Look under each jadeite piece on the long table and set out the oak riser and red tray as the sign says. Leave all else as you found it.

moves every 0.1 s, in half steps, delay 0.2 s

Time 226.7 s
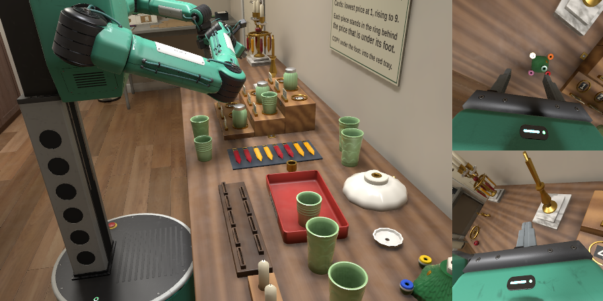C527 R516591648545554572565535433000e497578516 L482604667515598508548499412070e392535705

hold
hold
hold
hold
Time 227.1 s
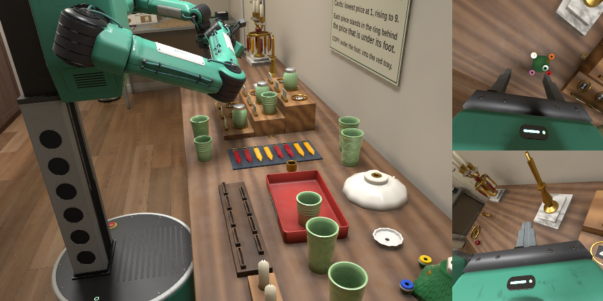C527 R515591647544553572565536433000e497578516 L482603667515598508548500412070e392535705

hold
hold
hold
hold
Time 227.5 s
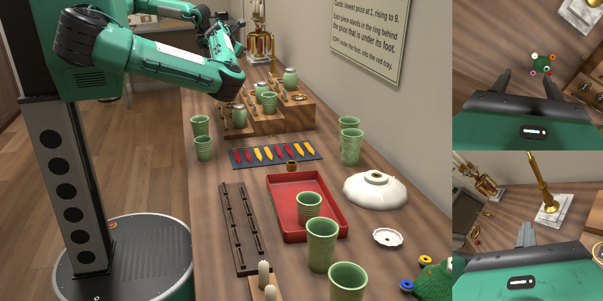C527 R515591648544553572566535433000e497578516 L481604667515598508548500412070e392535705

R501498467499502501540 L518492487499506490460
R505498432496504504540 L538484476497512477460
R511498401494504506540e524504425 L551480469497516472460
R512498388492504506540e525500412 L552478467496516470460
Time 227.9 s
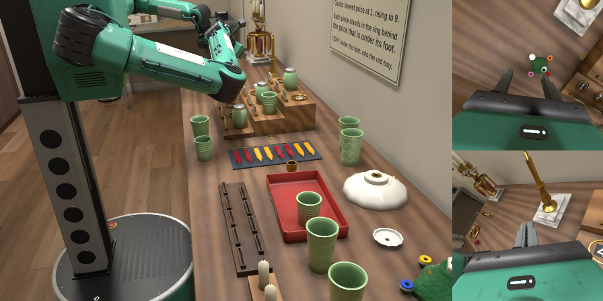C527 R516591641545555571564535432025e499579511 L485603665523597506544495411041e392535705

R512498383490506507534e521498408 L554478469496516470500
R511498381492506509500e516498407 L554478469494516469500
R511498384492506509500e512496405 L554478469496516470500
R512500380490506507500e508494401 L552478467497516469500
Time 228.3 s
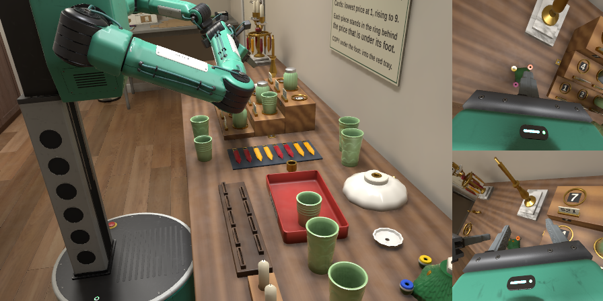C527 R518591621544560566560534428077e502579497 L496599660541591501533486407000e394535705

R512500380490506507500e502492401 L554476466496518467500
R512502380490506507500e498490400 L552478467494516469500
R511502381492506509500e492488400 L548478471497514472500
R513502381493506507500e487486397 L538482473498514476500
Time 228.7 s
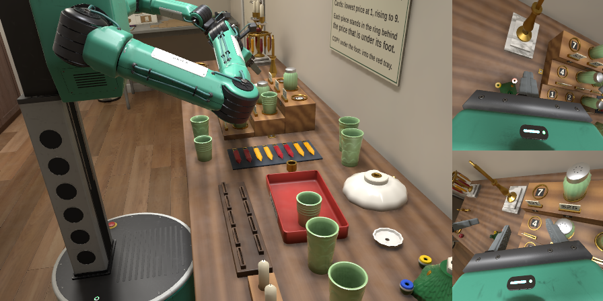C527 R521591596544567560555533423077e504578476 L507595653560580492517477404000e396535705

R512504380490506507500e482484395 L524486481498510484500
R512508380490506507500e475482400
R511508381490506507500e470480400 L499496499499500499500
R511508381492506509500e464478400
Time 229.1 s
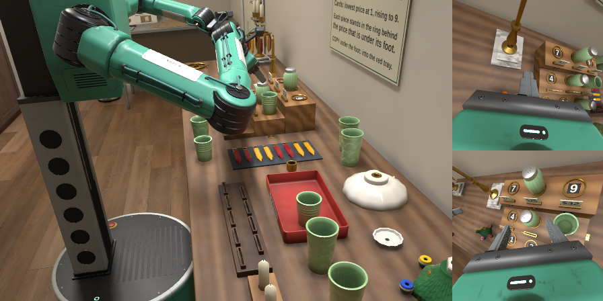C527 R524592572543573554550531419077e502576454 L515592649569571485506474404000e399535705

R511508381492506509500e460476404
R513508381492506506500e454474407
R513508381492506506500e449470410
R511508381490506507500
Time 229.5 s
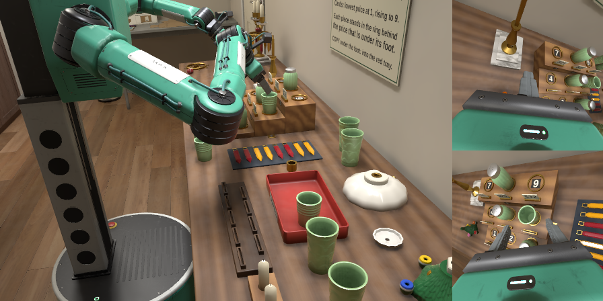C527 R527594547541578548545528415077e494571433 L514592649569571485506473404000e399535705

R511506381492506509500
R511508381492506509500
R511510381490506507500
R512508383492506506500
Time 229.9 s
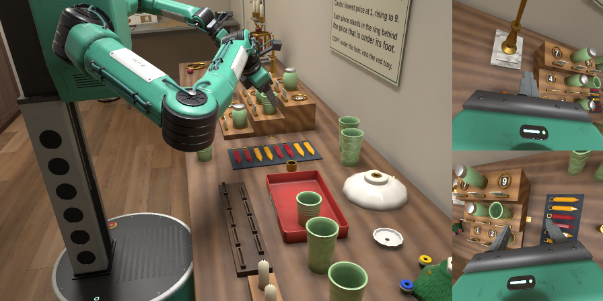C527 R530596523538583541540525412077e482565414 L514592649569571485506473404000e399535705

R513508381492506506500
R512508380490506507500e436456445
R511508381492506509500
R511506381492506509500
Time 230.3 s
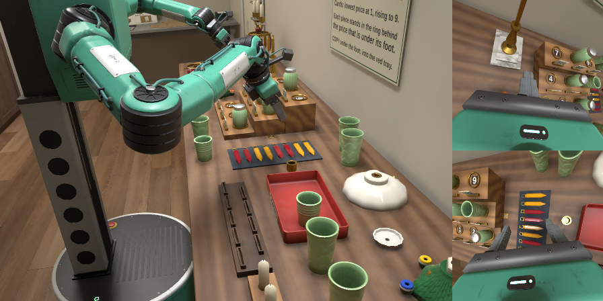C527 R532599498536587534535521409077e468557400 L514592649569571485506474404000e399535705

R511508384490506507500
R511508384490506507500
R511508384492506506500
R511506381492506506500
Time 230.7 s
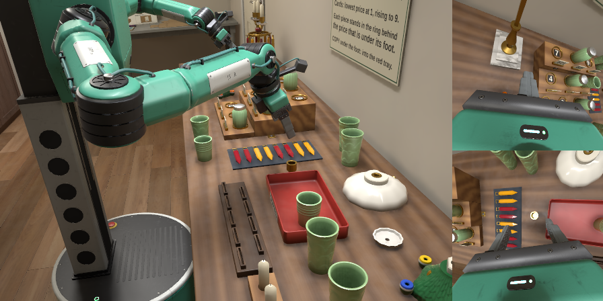C527 R535600473532591527531517406077e455549391 L514592649569571485506474404000e399535705

R509506383490506507500
R509506383490508507500
R511508381490508507500
R509508383490506507500
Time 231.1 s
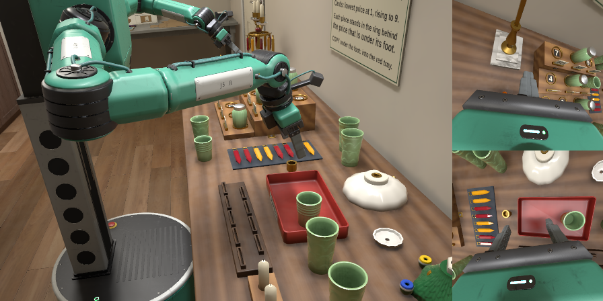C527 R538602449528594520526513404077e445544387 L514592649569571485506474404000e399535705

R511506384492506509500
R511506384492506506500
R511506384492506506500
R509506383490506507500
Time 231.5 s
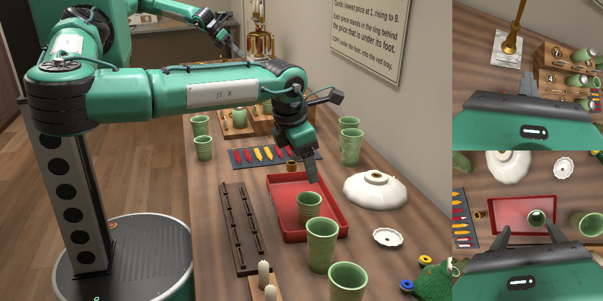C527 R541604424524596513521508403077e441541385 L514592649569571485506474404000e399535705

R511506384490506507500
R509508388490506507500
R507512408492506506500
R504514436494504503500
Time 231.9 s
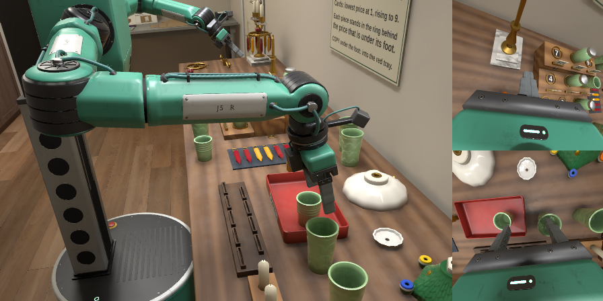C527 R543606399519598506516503401077e440541385 L514592649569571485506474404000e399535705

R503508469
R499500490
hold
hold
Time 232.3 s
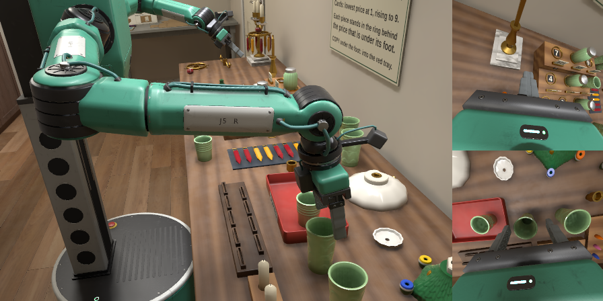C527 R544609388517598503514501401077e442542385 L515592649569571485506474404000e399535705

R499498501
hold
R500498503 L497500503
R500498506 L499500504
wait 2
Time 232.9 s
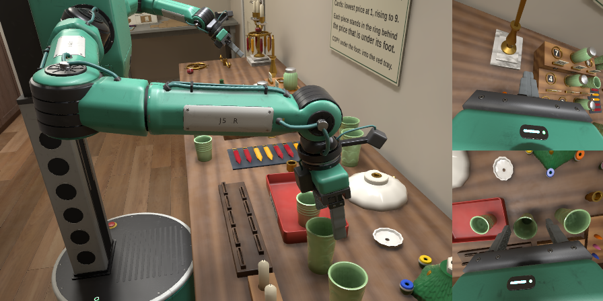C527 R544609388517598503514500401077e442542385 L514592649569571485506474404000e399535705

hold
R492514506
R485530510
R486542509
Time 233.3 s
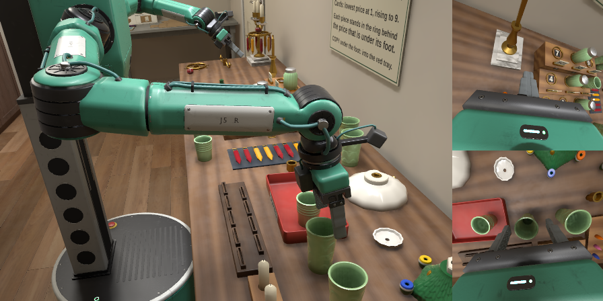C527 R545609388517598503514500401077e442543385 L515592650569571485507474404000e399535705

R493546504
R497546503e511506503
R499540501
R499520499
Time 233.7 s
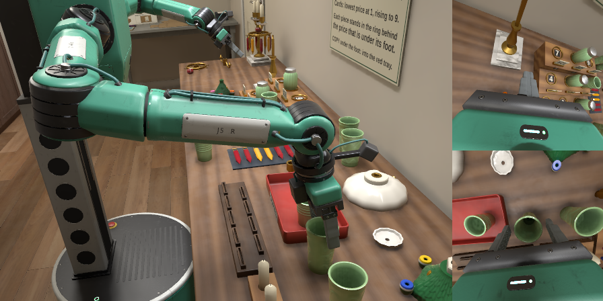C527 R542617390517598503514500401077e442543385 L514592650569571485506474404000e399535705

hold
hold
R499496501500500500469
hold
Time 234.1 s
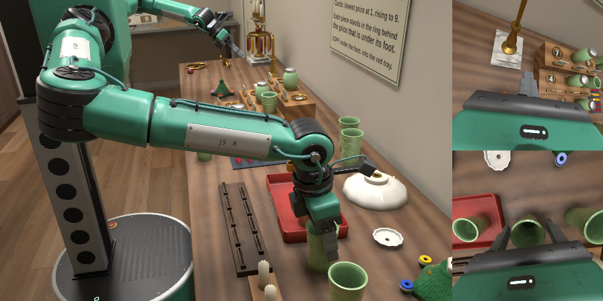C527 R542623390517598503514500401077e443544386 L515592649569571485506474404000e399535705

hold
R499498501
hold
hold
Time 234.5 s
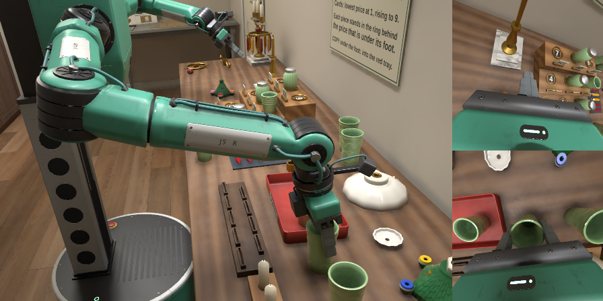C527 R542622390517598503514500401057e443544386 L515592650569571485506474404000e399535705

R499470501
R499440501
R496416504
R494410511
R493410527501500501500
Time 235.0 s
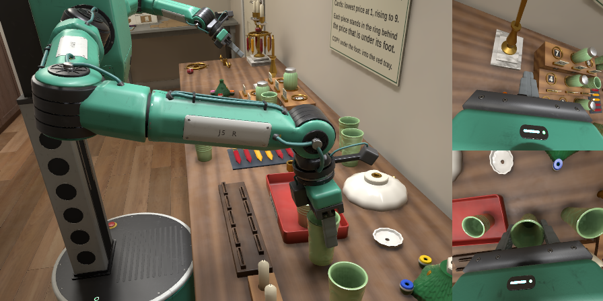C527 R543615390517598503514500401057e442543385 L515592649569571485506474404000e399535705

R493420544504500504500
R489436571506500508500
R486452593509500511500
R485470606510500510500
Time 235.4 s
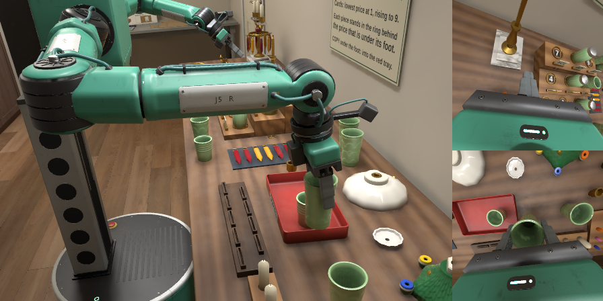C527 R541598397515599504514502401057e440540385 L515592650569571485506474404000e399535705

R484482613511500511500
R482488615511500511500
R484490616511500511500
R482490615511500511500e543512517
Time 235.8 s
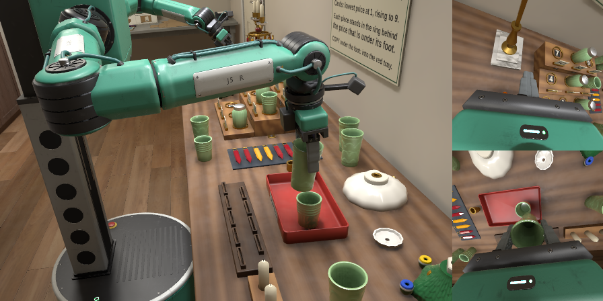C527 R538592419507599511513510401057e444541386 L515592650569571485506474404000e399535705

R484490613511500511500e544512518
R484490613511500511500
R482490615510498513500
R484488613510498513500
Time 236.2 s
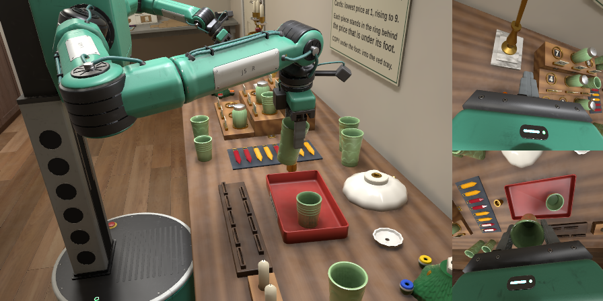C527 R535591443499598518512518402057e452544389 L515592650569571485506474404000e399535705

R485488612511500511500
R484490613511500511500
R484490613511500511500
R484488613511500511500e558518543
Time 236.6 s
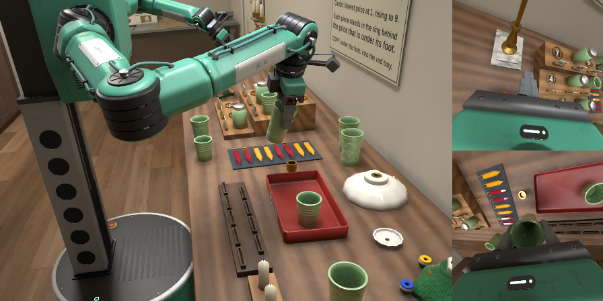C527 R532589466491596525510526404057e463549395 L515592650569571485506474404000e399535705

R484488613510500510500e558516546 L497498500
R482488612510500510500e558514549
R482488612511500511500
R484488613511500511500
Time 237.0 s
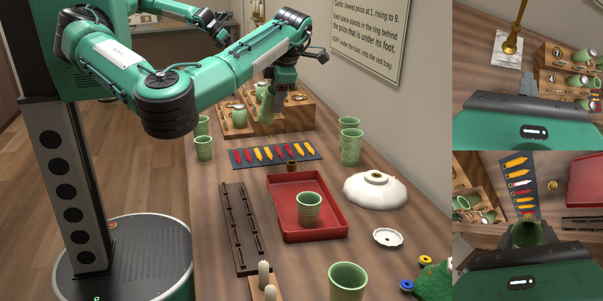C527 R529587490483593532508533406057e475552404 L514592650569571485507474404000e399535705

R484488613511500511500
R485488612511500511500
R484488610511500511500
R482488612511500511500
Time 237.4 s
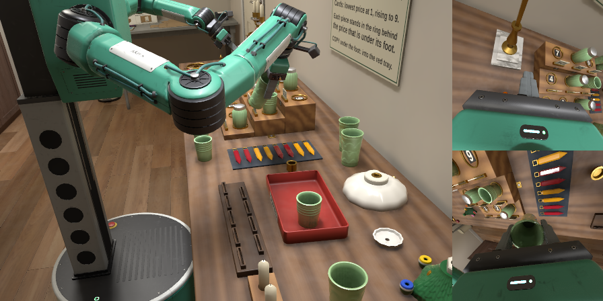C527 R526585514476589539505541409057e487557416 L515592650569571485507474404000e399535705

R484488610511500511500
R485488612511500511500e543512579
R485488612510500510500
R484488610510500510500
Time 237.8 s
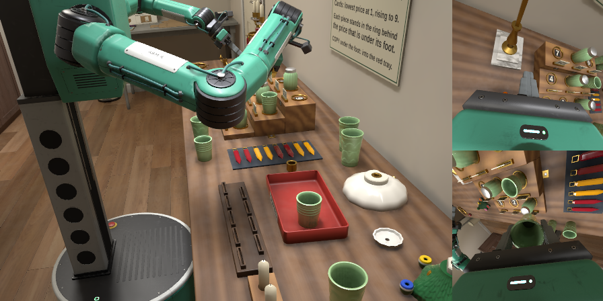C527 R523583538468583545501548412057e497561431 L514592650569571485507474404000e399535705

R482488609511500511500
R484488610511502511500
R485486609511502511500
R484488610511500511500e519510592
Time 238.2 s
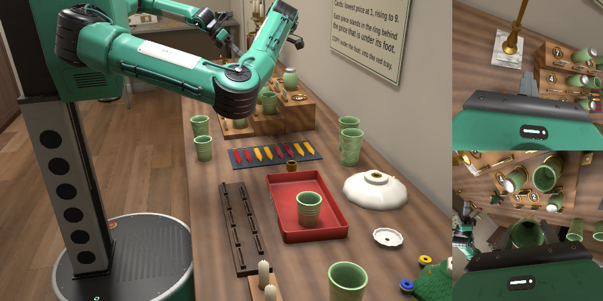C527 R519581562462577551497554416057e504564449 L514592650569571485507474404000e399535705

R485488609511500511500e516504592
R485486609511500511500
R485486609511500511500
R484486610511500511500
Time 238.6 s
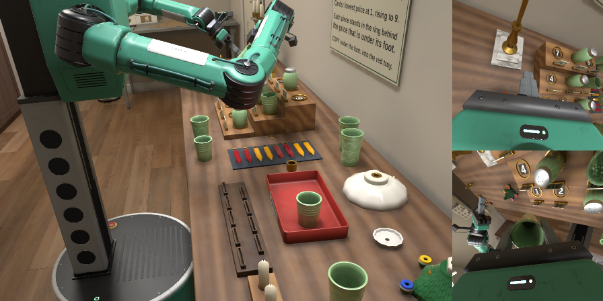C527 R517579585456570556492559420057e508565468 L514592650569571485507474404000e399535705

R485488606510502510500
R488490586509502508500
R490492564509502506500
R496494533
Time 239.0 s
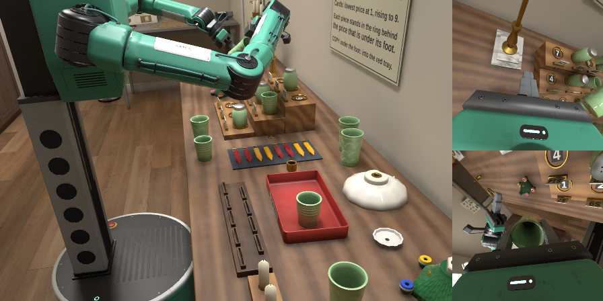C527 R513577608450562561487564424057e509567488 L514592650569571485507473404000e399535705

hold
R500496497
hold
hold
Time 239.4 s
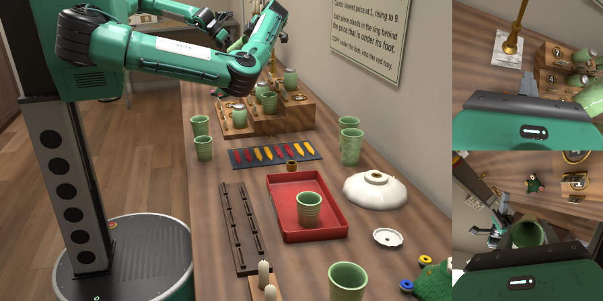C527 R513576615450560563485566426057e507567496 L514592650569571485506474404000e399535705

hold
R497496494
hold
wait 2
R504506496490500490500
